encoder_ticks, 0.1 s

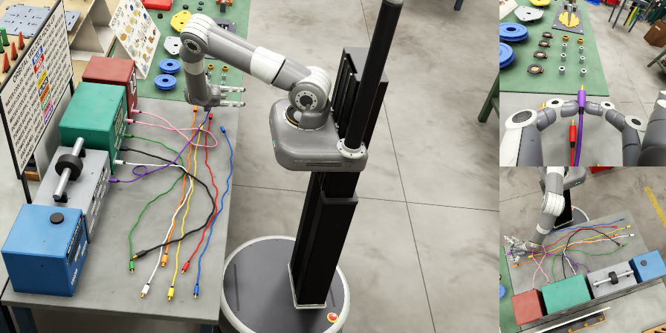R joints 21 70 -25 106 93 -34 82, 321 -536 87, -28 -76 -59, -96 22 17, 7, tips 0 -18 157, 30 126 156, 0 12 160, -30 126 155. Torso joints 921. Base. Camera 465 1417 1490, -13 -73 -67, -99 8 9
2285,2849,1759,3249,3109,1656,2987,7,0,-18,157,30,126,156,0,12,160,-30,126,155,921,0,0,2048

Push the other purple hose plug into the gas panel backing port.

2242,2886,1729,3261,2964,1606,3139,0,0,-2,147,30,126,156,0,-15,141,-30,126,155,921,0,0,2048
